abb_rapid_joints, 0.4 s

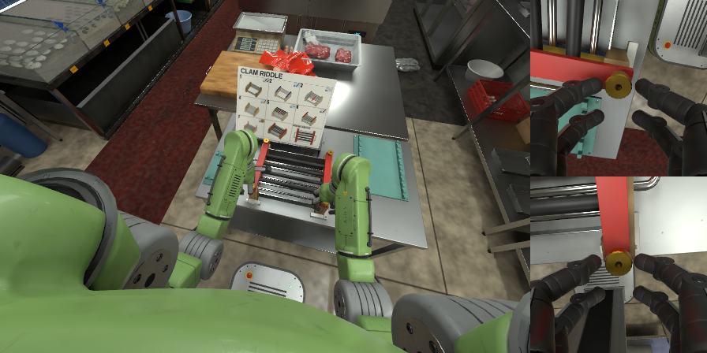R joints -10 -35 70 75 124 142 -133, 407 -143 122, 0 0 -100, -6 -100 0, 31, tips 19 -24 147, 18 23 147, -18 23 146, -18 -23 146. L joints -6 -24 57 82 117 152 132, 424 162 122, 0 0 -100, -99 -16 0, 30, tips 18 23 147, 18 -23 147, -18 -23 146, -18 22 147. Torso joints 779. Base. Head 13 60. Camera 97 15 801, 49 11 -87, 23 -97 0
T_ROB_R: MoveAbsJ [-9.6,-34.6,70.1,74.6,124.2,142.1,-132.7], vmax, fine, tool0;
T_ROB_R: g_MoveTo 30.5;
T_ROB_R: Set_thumb [18.5,-23.7,147.0];
T_ROB_R: Set_index [18.4,22.9,146.8];
T_ROB_R: Set_middle [-18.4,22.6,146.3];
T_ROB_R: Set_ring [-18.4,-22.7,146.4];
T_ROB_L: MoveAbsJ [-6.0,-24.4,56.9,81.8,116.7,151.7,132.2], vmax, fine, tool0;
T_ROB_L: g_MoveTo 30.4;
T_ROB_L: Set_thumb [18.3,23.0,146.7];
T_ROB_L: Set_index [18.4,-23.4,146.8];
T_ROB_L: Set_middle [-18.4,-22.6,146.4];
T_ROB_L: Set_ring [-18.4,22.5,146.7];
Set_torso [779.2];
Set_base [0.0,0.0,0.0];
Set_head [13.1,59.9];

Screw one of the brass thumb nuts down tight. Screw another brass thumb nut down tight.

T_ROB_R: MoveAbsJ [-9.6,-34.7,70.3,74.5,124.2,142.3,-132.9], vmax, fine, tool0;
T_ROB_R: g_MoveTo 15.9;
T_ROB_R: Set_thumb [18.5,-14.7,146.0];
T_ROB_R: Set_index [18.4,13.9,145.8];
T_ROB_R: Set_middle [-18.4,14.6,146.3];
T_ROB_R: Set_ring [-18.4,-14.7,146.4];
T_ROB_L: MoveAbsJ [-6.0,-24.4,56.9,81.8,116.7,151.7,131.9], vmax, fine, tool0;
T_ROB_L: g_MoveTo 16.0;
T_ROB_L: Set_thumb [18.2,14.0,146.7];
T_ROB_L: Set_index [18.4,-14.4,146.8];
T_ROB_L: Set_middle [-18.4,-14.6,146.4];
T_ROB_L: Set_ring [-18.4,13.5,146.7];
Set_base [0.0,-0.1,0.0];
Set_head [13.0,59.7];
